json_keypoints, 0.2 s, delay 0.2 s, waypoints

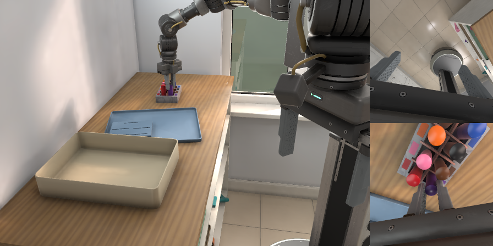R 294 -742 937, 0 -1 -100, -97 -22 0, 21. L 561 398 1258, 0 0 -100, 0 -100 0, 110. Base. Camera 868 658 1519, -37 -81 -46, -90 43 -3
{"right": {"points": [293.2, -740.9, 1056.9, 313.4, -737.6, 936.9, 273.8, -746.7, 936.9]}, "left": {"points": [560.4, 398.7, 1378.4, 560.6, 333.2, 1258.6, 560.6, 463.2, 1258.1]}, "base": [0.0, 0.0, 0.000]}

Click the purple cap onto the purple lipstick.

{"right": {"points": [293.6, -744.2, 1063.9, 303.2, -741.8, 943.8, 283.8, -746.6, 943.9]}, "left": {"points": [562.4, 393.9, 1379.2, 562.4, 328.9, 1259.3, 562.3, 458.9, 1259.2]}, "base": [0.8, 0.0, 0.001]}
